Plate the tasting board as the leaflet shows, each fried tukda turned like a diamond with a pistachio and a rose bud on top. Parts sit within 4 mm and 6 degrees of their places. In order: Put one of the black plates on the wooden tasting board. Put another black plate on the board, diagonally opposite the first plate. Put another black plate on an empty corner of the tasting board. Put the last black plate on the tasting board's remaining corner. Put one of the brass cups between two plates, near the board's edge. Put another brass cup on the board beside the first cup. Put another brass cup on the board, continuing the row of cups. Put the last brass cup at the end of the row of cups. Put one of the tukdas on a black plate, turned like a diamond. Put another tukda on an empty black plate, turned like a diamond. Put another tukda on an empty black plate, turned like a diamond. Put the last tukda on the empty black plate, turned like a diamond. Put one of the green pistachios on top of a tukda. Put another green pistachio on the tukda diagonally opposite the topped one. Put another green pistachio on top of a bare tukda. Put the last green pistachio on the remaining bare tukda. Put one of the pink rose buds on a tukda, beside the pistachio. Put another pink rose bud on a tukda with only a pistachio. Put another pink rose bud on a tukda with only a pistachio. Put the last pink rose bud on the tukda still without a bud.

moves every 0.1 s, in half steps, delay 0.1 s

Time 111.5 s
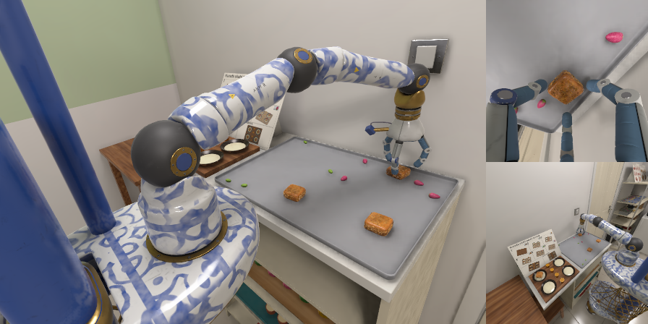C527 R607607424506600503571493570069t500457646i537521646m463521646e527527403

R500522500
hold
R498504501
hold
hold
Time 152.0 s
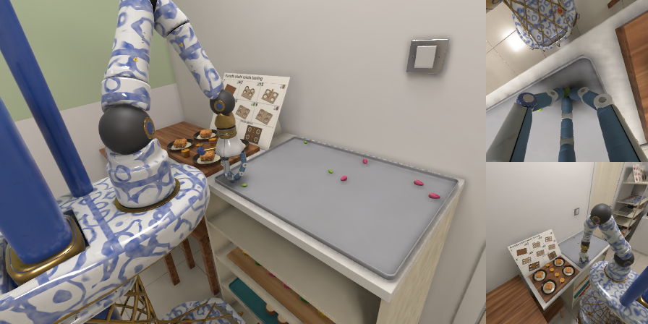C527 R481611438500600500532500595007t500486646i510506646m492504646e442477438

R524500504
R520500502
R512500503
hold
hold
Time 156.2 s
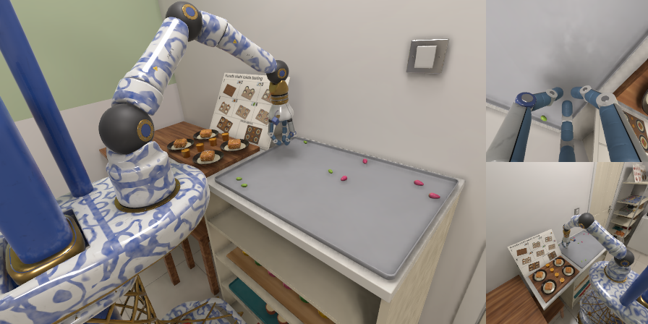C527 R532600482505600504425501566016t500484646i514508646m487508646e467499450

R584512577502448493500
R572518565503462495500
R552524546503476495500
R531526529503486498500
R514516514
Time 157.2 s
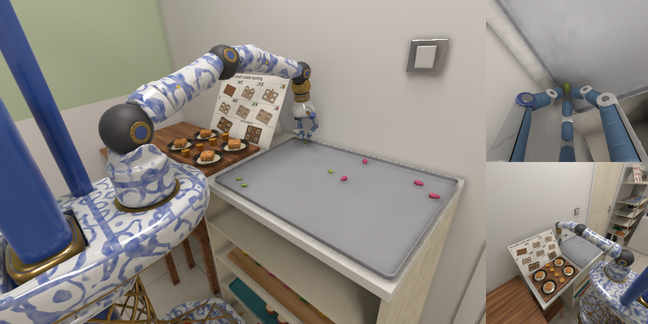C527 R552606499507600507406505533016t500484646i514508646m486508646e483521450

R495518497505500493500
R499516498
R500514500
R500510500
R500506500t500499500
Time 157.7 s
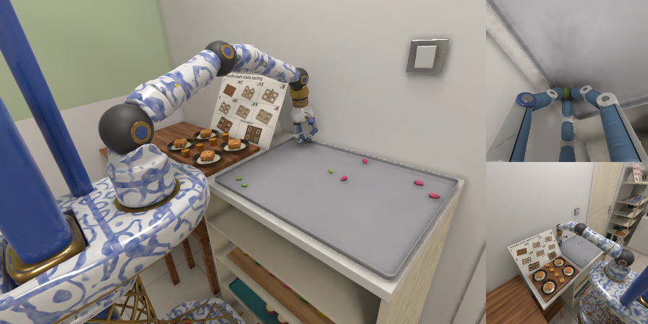C527 R551610499511599510406507533015t500485646i514508646m487509646e481519451

Rt500498501
hold
hold
Rt500498501i496498500m503497500
hold
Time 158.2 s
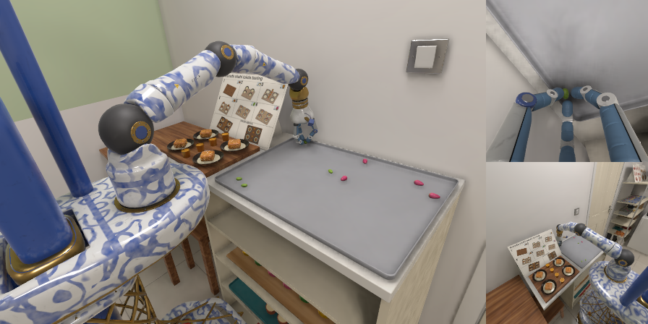C527 R551611499511599510406507533015t500486646i514508646m487508646e481519451

Ri496498500m503497500
Rt500499501i496497500m504498500
Ri496497500m504498500
Ri496497500m500501500
Ri495497500m499500500
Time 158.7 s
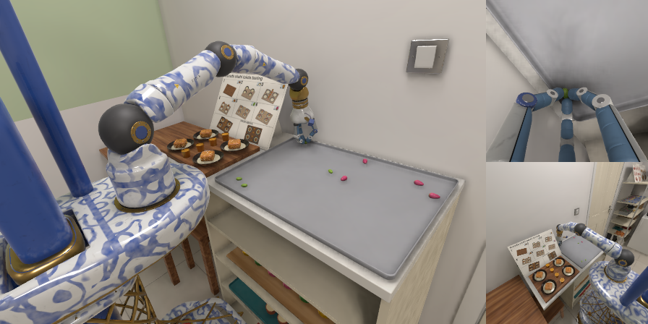C527 R551611499511599510406507533007t500486646i508505647m491506647e481519451

Rt500501500i498499499m503498499
Rm504497498
hold
Rm503498499
hold
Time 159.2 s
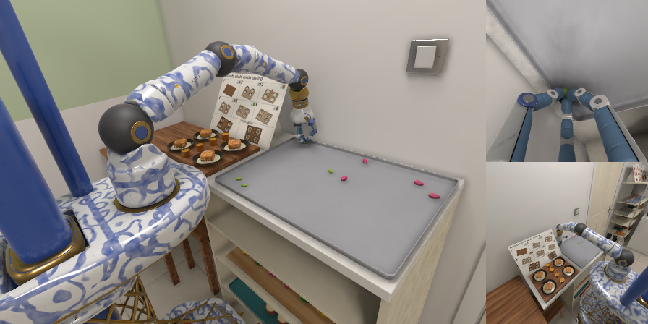C527 R551611499511599510406507533005t500486646i507504647m491505646e481519451

hold
hold
R500502500
R495502497
R488502491e485486504
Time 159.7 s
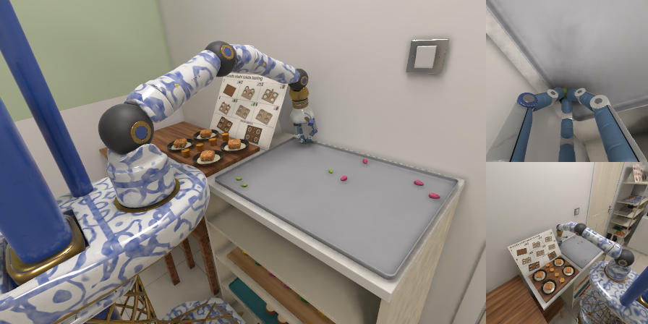C527 R551611499511599510406507533005t500486647i507504647m492505647e481519451

R484502487e484480502
R482502484e483476501
R481502482
R479502483
R479502483
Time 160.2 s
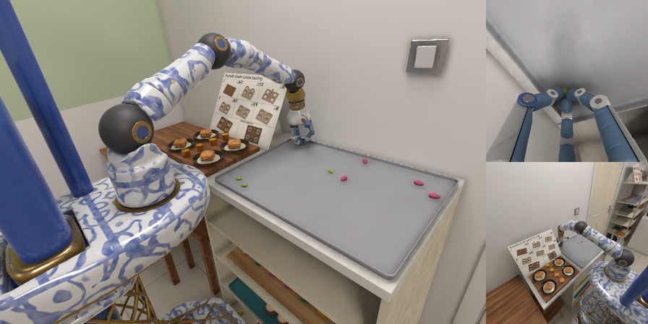C527 R546611495511599510406507533005t500486647i507504646m491505647e477512451

R478504482
R477504480
R477504480
R481504482m503499498
R484504487
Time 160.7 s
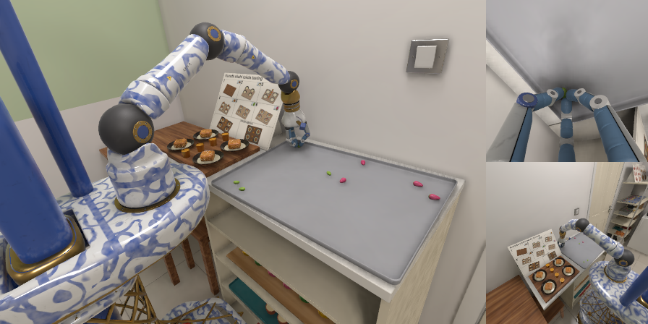C527 R541611490511599510406507533005t500486647i506504646m491505647e473506450

R490504490
hold
hold
hold
R499502498m502500500
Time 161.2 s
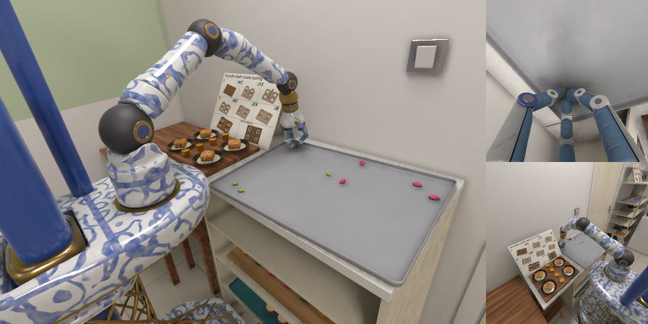C527 R540611489511599510406507533005t500486647i506504646m490505647e473505450

R499500498t500499500m501500500
Ri501501500m499500500
Rt500498500i502501500m498501500
Rt500497500i503502500m497502500
Rt500496500i503502500m497502500
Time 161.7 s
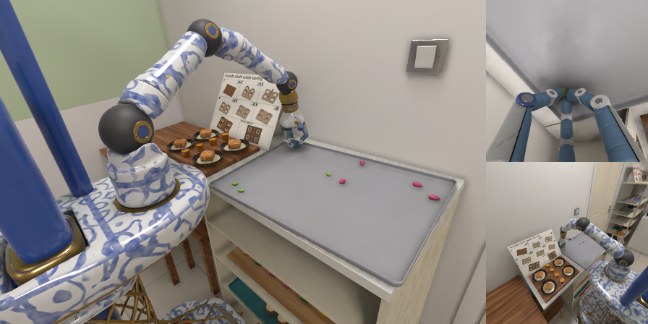C527 R540610489511599510406507533009t500484646i508504646m489505647e473505450

Rt500491500i510506500m493505499
Rt500494500
Rt500498500i508504501
Rt500502500
hold
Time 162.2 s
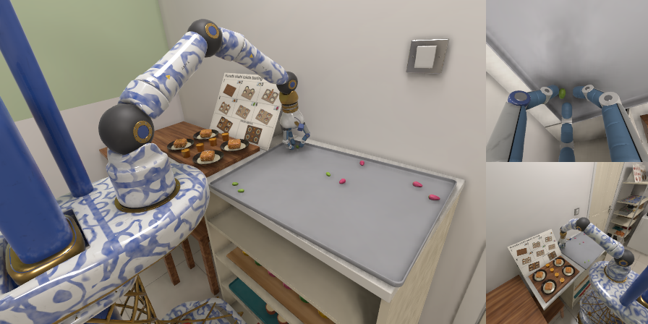C527 R540611489511599510406507533026t500478646i518510647m482510646e473505450

R500498500
R500492500
R500486500
R500488500
hold
hold
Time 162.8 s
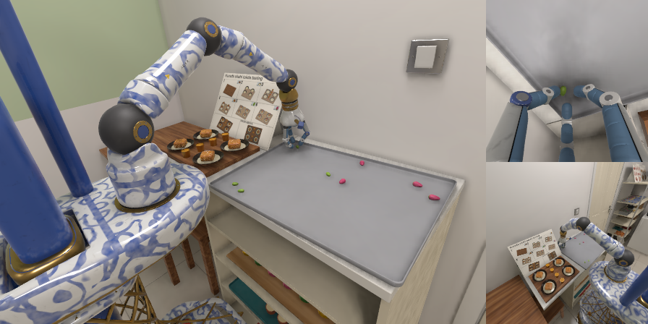C527 R540609489511599510406507533026t500479646i518510647m482510646e472504449

hold
R503492500497496505500t500504501i496498500m503498501
R508484504490494510500t500504501
R512486506486494514500t500504500m504498500
R515492509487494513500t500503499i496498499m503499499
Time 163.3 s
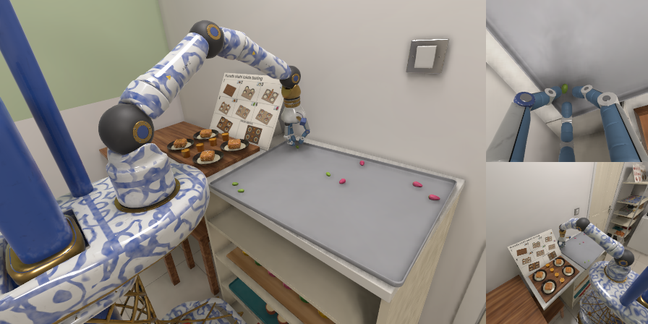C527 R541606490504600504405503530019t500483647i515508647m484509647e475508450

R511498504492496509500i499500500m502499500
Rt500501500
hold
hold
R500500500500488500500
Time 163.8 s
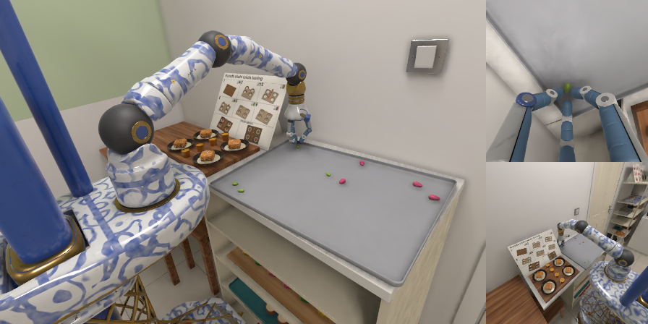C527 R542606490500600500404500528015t500484647i513508647m486508647e478513450

R498502501500478500500
R500504500500470500500e501504502
R498510501500468500500
R498516501500476500500
R500518500500488500500
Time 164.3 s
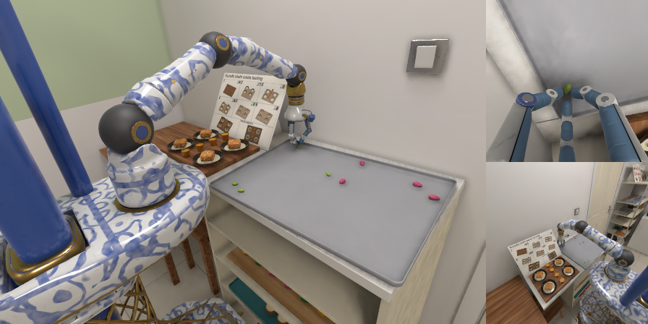C527 R542608491500600500400500505015t500484647i513508647m486508647e479514450

R500518500
R499514498500498500500
hold
hold
hold
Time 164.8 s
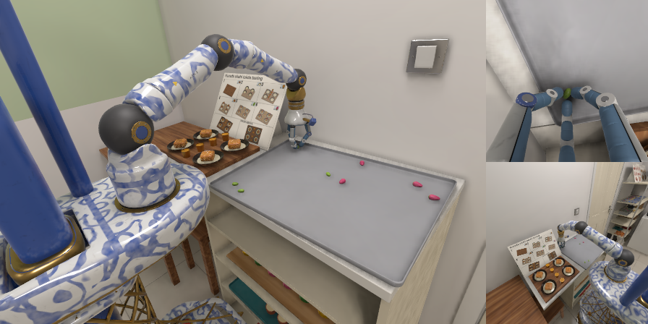C527 R542611490500600500400500502015t500484647i513508647m486508647e480515450

Rt500505500i496497500m505497500
hold
Rt500505500i495497500m505497500
Rt500500499i499500499
Rt500502499i497498498m503498498
hold
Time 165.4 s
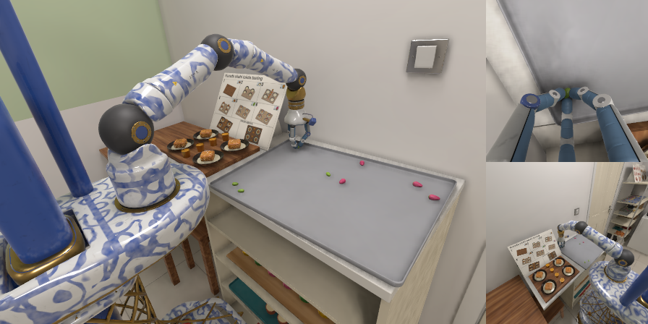C527 R542611491500600500400500502008t500488647i511507647m490506648e480515450

Rt500503499i498498499m502499498
Rt500502499
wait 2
Rm500499500
hold
R496500495
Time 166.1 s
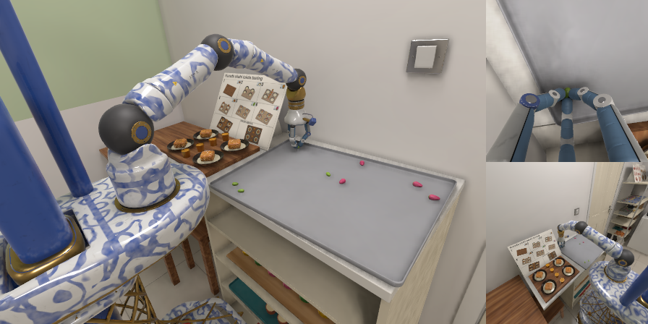C527 R542611490500600500400500502007t500488647i510506647m491505646e480515450

R493500491
R490500485
R489500483
R489500483
R490502485
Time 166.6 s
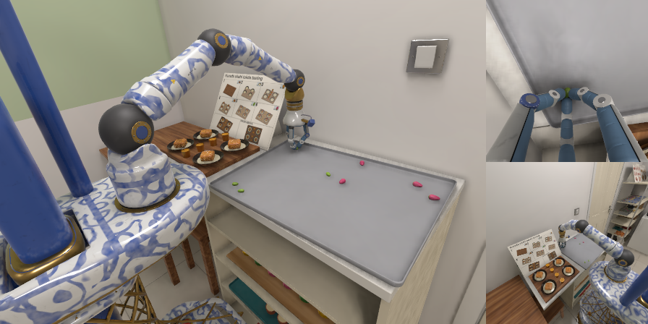C527 R540611487500600500400500502007t500488647i510506646m491505647e478510449

R495500491
R499500496
hold
hold
R500500500i499498499
R500498500t500501500i500499500
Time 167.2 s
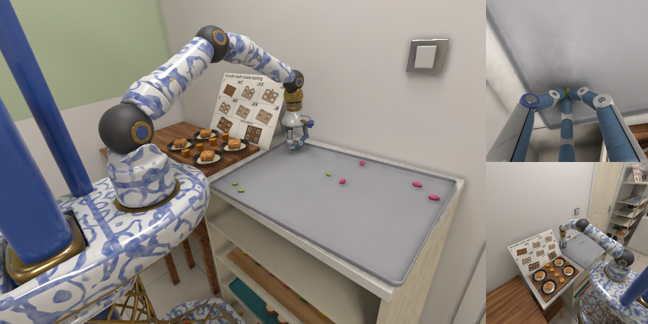C527 R539611486500600500400500502007t500488647i510506646m491505647e477509449

Rt500499500i501500500m499500500
Rt500498500i501501500m499501500
Rt500498500i502501500m498501500
Rt500497500i503502500m497502500
Rt500495500i505503500m494504500
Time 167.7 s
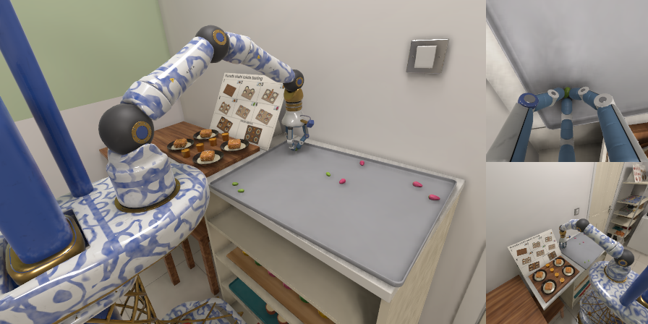C527 R539611486500600500400500502011t500486647i512507646m489506646e477509449

Rt500493500i506504500m493505500
Ri505503500
hold
R500498500
R500486500m499500500
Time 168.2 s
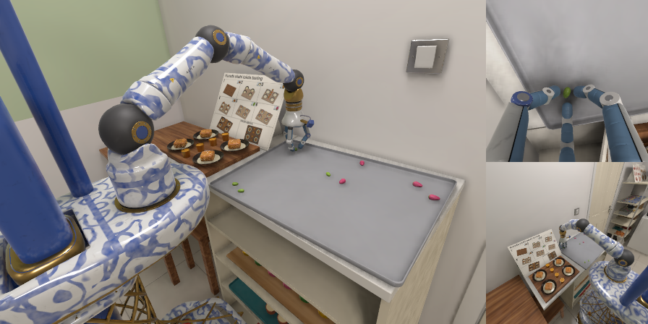C527 R539611486500600500400500502026t500479647i518511646m482511646e477509449

R498470497
R485454484500498500500
R468446469500496500500
R449452451500494500500e453424476
R437468440500492500500e451426473
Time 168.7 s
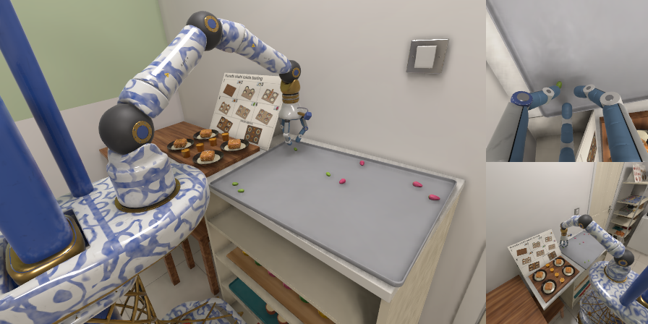C527 R533600480500600501400500500026t500479647i518511646m482510646e471496445

R446490448
R463506466498496501500
R483510485
hold
hold
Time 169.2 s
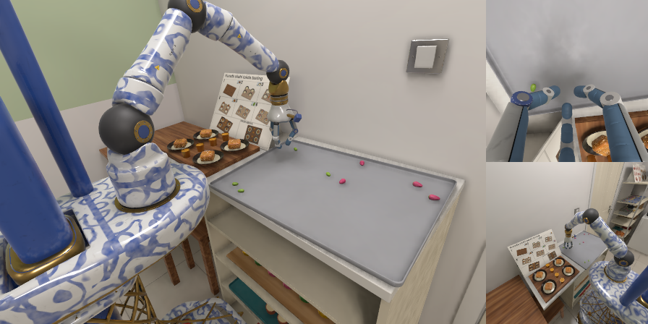C527 R525600472500600501400500497026t500479647i518511646m482510646e466489441

hold
Rt500497501i503501501m497502501
Rt500483505i515508505m485509505
Rt500462505i534519505m466520505
Rt500451500i545526500m455526500
Rt500458495i539523495m461522495
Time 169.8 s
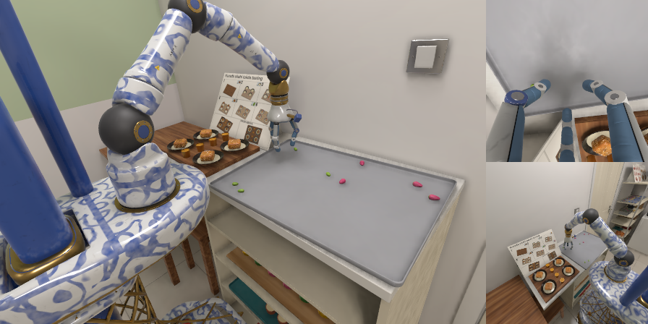C527 R525600472500600500400500497095t500444652i547527652m452528652e466489441

Rt500474494
hold
hold
hold
hold
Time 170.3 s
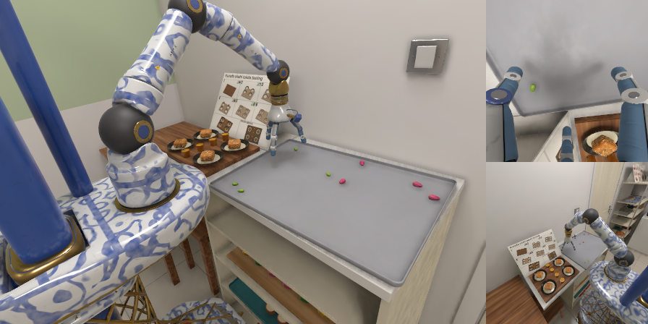C527 R525600472500600500400500497142t500418646i571541647m429541647e466489441

hold
R500494500t500509500i495497500m505497500
R500490500t500513500i490494500m510494500
R501486502t500512500i490494500m510494500
R501486502t500508500i490494500m510495500
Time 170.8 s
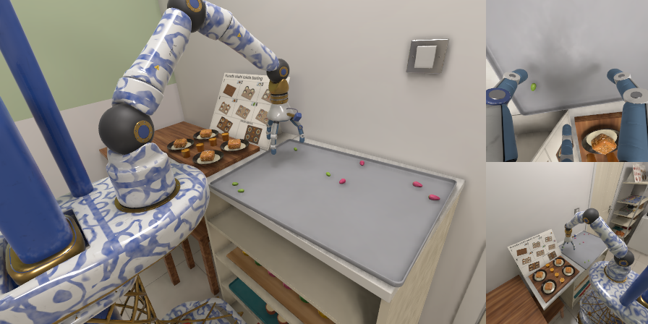C527 R525598472500600501400500497126t500430647i562536647m438535647e466488441

R505484503500498500500t500506500i490494500m510495500
R508482507t500505500i490494500m510494500
R510480510500496500500t500505500i490494500m510494500
R511480511t500506500i490494500m510494500
R514482512500496500500t500507500i490494500m510494500
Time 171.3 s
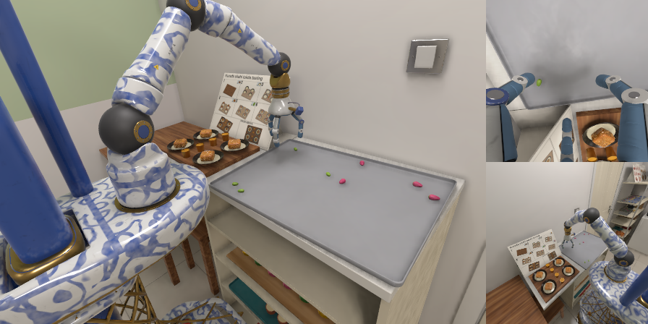C527 R527593474500600501400500495098t500439647i547527647m453527647e466488440

R517488515500496500500t500508500i490494499m510494499
R523500520500494500500t500509500i490494494m510494494
R528514526500494500500t500509500i490494490m510494490
R532522528500492500500t500509500i489494488m511494488
R531524526500492500500t500510496i490494491m510494491
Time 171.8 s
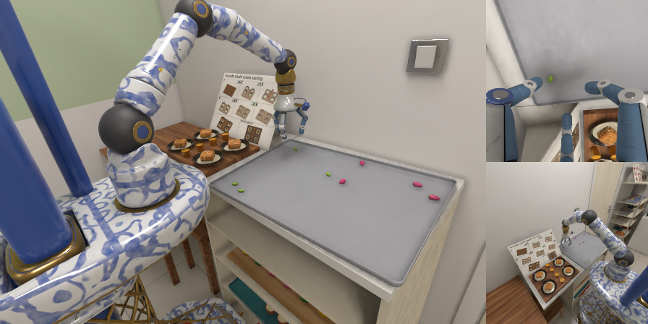C527 R533594480500600500401500489063t500452647i531518637m469518637e471494443

R525526521500494500500t500512491i490495495m510495495
R516530518502494499500t500512488i491495498m509495498e514534517
R514534512500494497500t500512490i495497500m505497500
R510534510t500510494i496498500m504498500
R509532508502496499500t500507498
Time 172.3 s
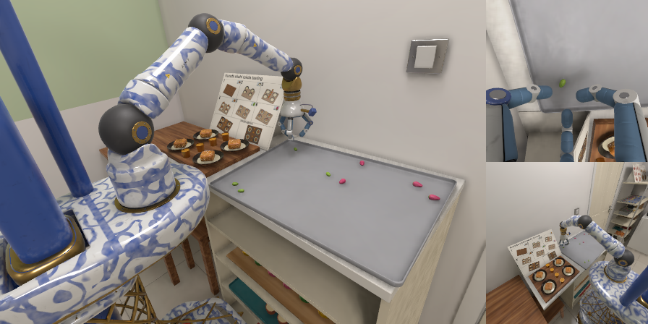C527 R538603484500600499401500484034t500471633i520512633m480512633e475503447

R507528505t500505499
R504522502500498500500t500505500m501499500
R501518502t500505500
R501516502500498500500t500504499i497498499m503498499
R501516502t500502500i500499500m500500499
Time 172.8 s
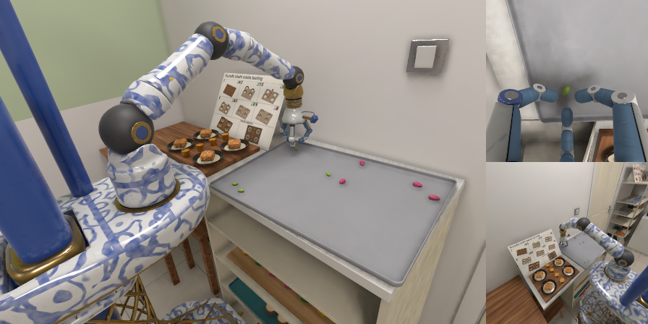C527 R539609485500600500402500482026t500479633i518511633m482510633e478507448

Rm499500500
R500502500
Ri501501500
hold
R500502500
R500510500502502499500
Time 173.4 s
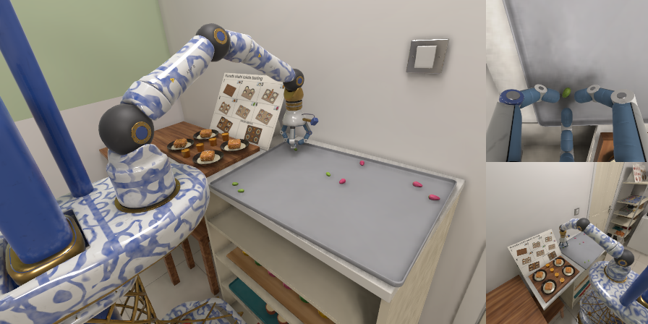C527 R539610485500600500402500481026t500479633i518511632m482510632e478508448

R502518499502504499500
R502518499
R500516500
R500514500
R500510500
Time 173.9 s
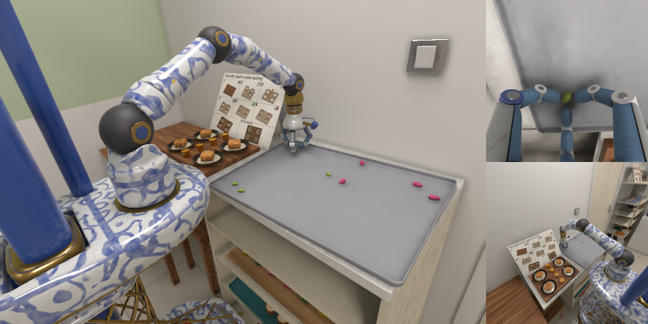C527 R539614485500600500401500483026t500479633i518511632m482510632e479510448

hold
hold
hold
Rt500505500i496498500m504498500
hold
Rt500505500i496497500m504498500
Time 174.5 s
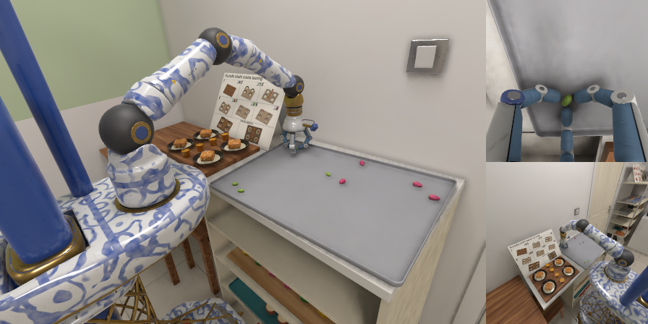C527 R539615485500600500401501483020t500483633i516509633m484509633e479511448

Rt500504500i496497500m504498500
Rt500504500i496497500m504498500
Rt500504500i496498500m504498500
Rt500504500i495498500m504498500
Rt500501498i498499498m502499498
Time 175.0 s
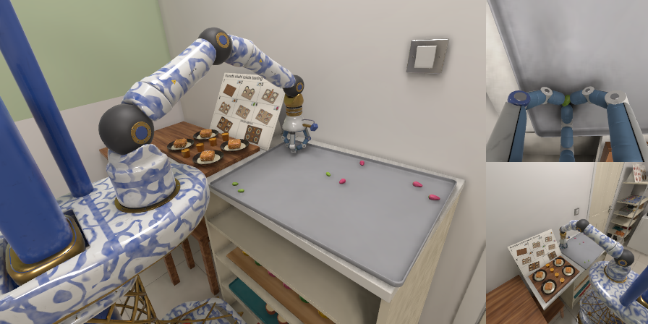C527 R539615485501600500401501483011t500488633i512507633m488507633e479511448

Rt500503497i495497496m505497496
Rt500503496i494496495m506497495
Ri495497496
Rt500503498
hold
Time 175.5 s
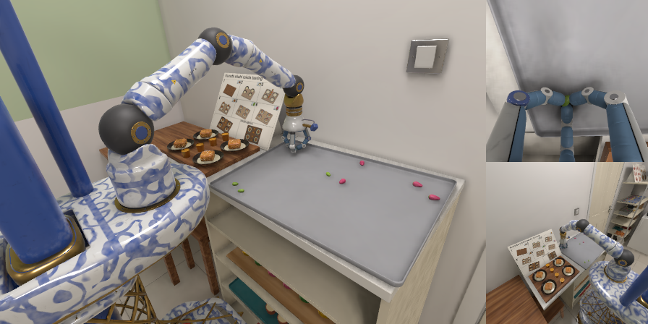C527 R539615485501600500401501483009t500488632i511506632m489506632e479511448

Rm505497497
hold
R500498500
R500494500
R500488500
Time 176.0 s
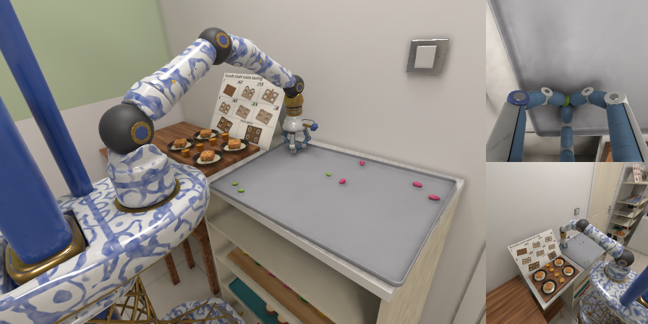C527 R539615485501600500401501483009t500488632i511506632m489506632e479510448

R499484498
R495476494
R489466489500502500500
R472454474498506501500
R447446452498512501500e452424482
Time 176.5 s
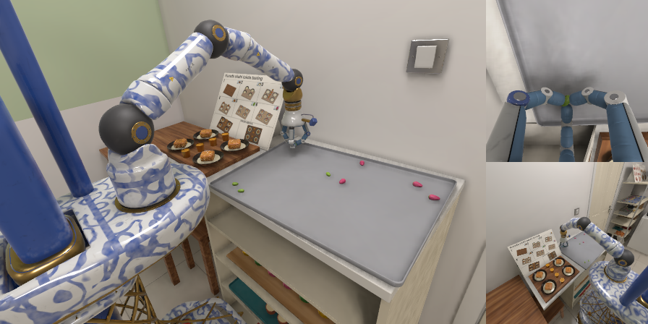C527 R537607482501600500401501485009t500488632i511506632m489506632e476503446

R421446448500518500500e433410476
R397448454500522500500e419412472
R384456479500526503500e414428479
R379466514498530504500
R383478549497532502500i496496497
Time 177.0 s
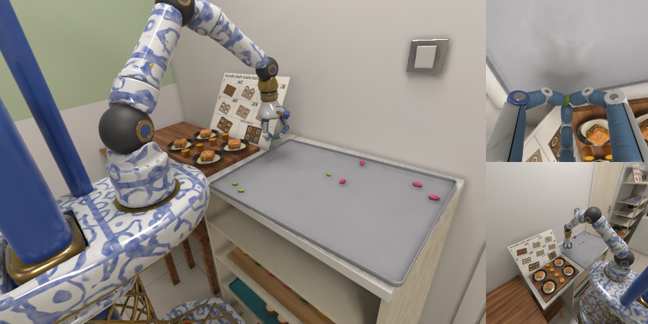C527 R511595475501600501400501506009t500488632i511506632m489506632e455482440

R389488575497534502500
R398494591498534501500e435514534
R409498597500536503500e438526541
R412500605500536503500e444534542
R415500605501536502500e451540541
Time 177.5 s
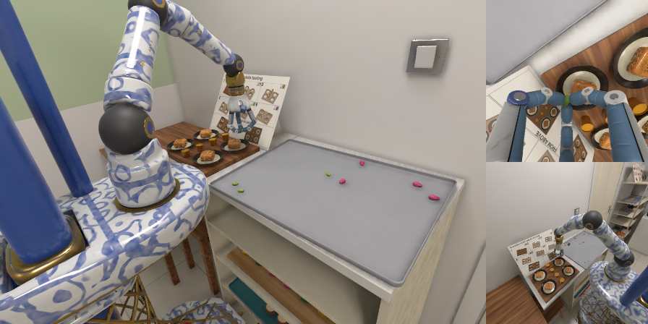C527 R485593498500600500407501537009t500488632i511506632m489506632e438486449

R414500604501534502500e453542540
R414498601501532502500e456546538
R409500598501530502500e457550536
R405504593501528502500
R405510583501522502500
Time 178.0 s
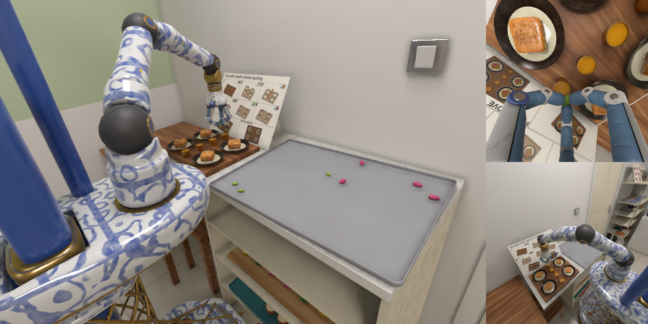C527 R461593525500600499422501562009t500488632i511506632m489506632e426499459

R409516569503518500500
R424522552503512500500
R449526532503508500500
R474520515501504502500
R491510505
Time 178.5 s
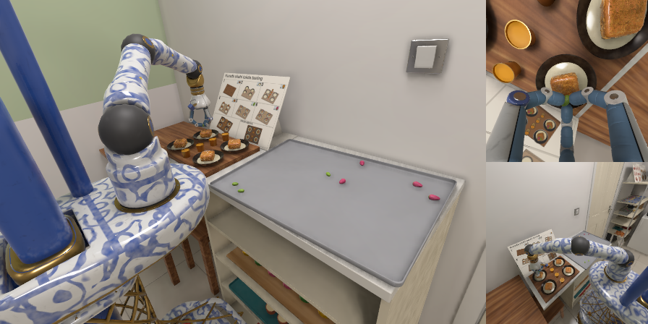C527 R444599537500600499429501570009t500488632i511506632m489506632e420509464

R498502501
hold
hold
R500508503t500502500i497497498m504498497
R498516507502500499500t500501500i498497498m503498497
R497520505i498498498m503499498
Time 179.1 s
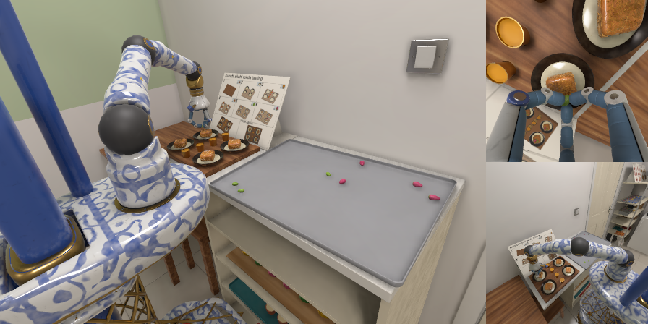C527 R443600537500600500429500570010t500487633i511506632m489506632e420511464

R498516501t500501499i498498498m502499498
R500512500i499499499
R500510500m501499499
Re494506502
Rt500501500
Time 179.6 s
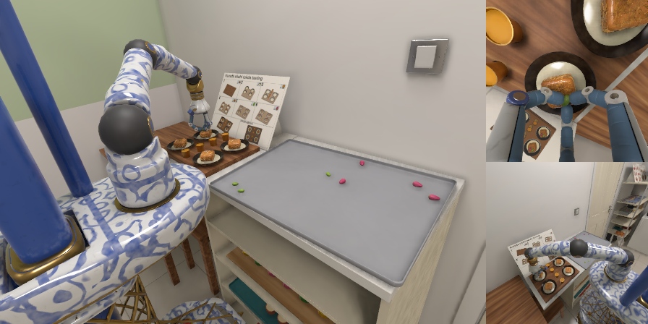C527 R443604538500600500429500570011t500487632i512506632m489507632e420512465

hold
Rm501499499
Ri499500499
Rt500501500i499500500m501500500
Rt500499500i501500500m500501500
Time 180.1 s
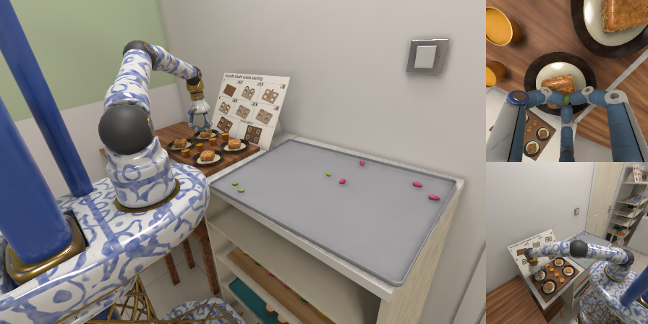C527 R443604538500600500429500570011t500486633i512506632m488506632e420513465

Rt500498500i501500500m499501500
Rt500497500i502501500m498501500
Rt500497500i503501500m497501500
Rt500495500i505503500m495502500
Ri504503500m496502500
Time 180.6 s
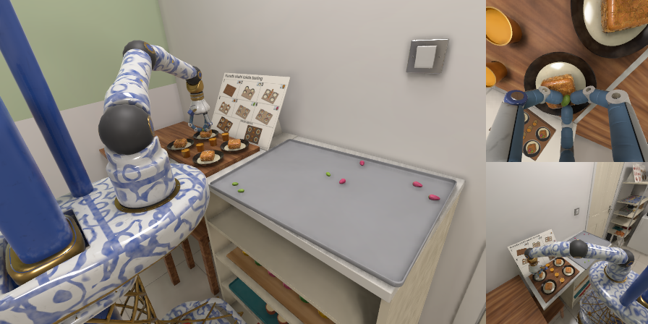C527 R443604538500600500429500570017t500483633i515507632m486508632e420513465

hold
hold
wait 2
Rt500506499i496498500m504498500
hold
Ri496498500
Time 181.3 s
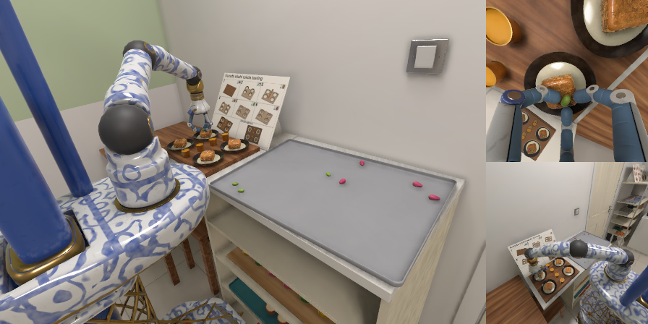C527 R443604538500600500429500570018t500484632i516508632m485508632e420513465

Rt500504500i496498500m504498500
Ri496498500m504498500
Rt500503500i496498500m504498500
Rt500500499i498499499m501499499
Rt500502498i496498497m504498497
